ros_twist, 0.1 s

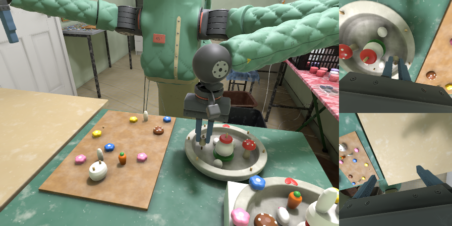R 755 -301 296, 0 0 -100, 0 -100 0, 110. L 710 251 51, 0 0 -100, 0 -100 0, 16. Camera 1185 274 406, -83 -21 -51, -25 97 1

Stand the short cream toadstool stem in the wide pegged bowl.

right_twist: {linear: {x: -0.001, y: -0.002, z: 0.000}, angular: {x: 0.00, y: 0.00, z: 0.00}}
right_gripper: {position: 0.110}
left_twist: {linear: {x: 0.003, y: 0.004, z: -0.004}, angular: {x: 0.00, y: 0.00, z: 0.00}}
left_gripper: {position: 0.009}
